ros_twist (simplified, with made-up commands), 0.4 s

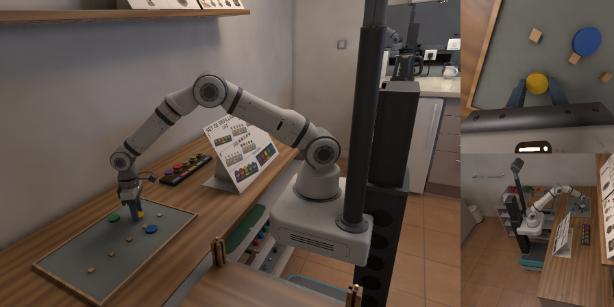R 624 318 26, 0 0 -100, -54 84 0, 40. Base. Camera -135 900 625, 47 -79 -40, -87 -48 -8

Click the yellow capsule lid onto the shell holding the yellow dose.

twist: {linear: {x: 0.012, y: -0.068, z: 0.160}, angular: {x: 0.00, y: 0.00, z: 0.00}}
gripper: {position: 0.030}
cmd_vel: {linear: {x: 0.000, y: 0.000}, angular: {z: 0.000}}
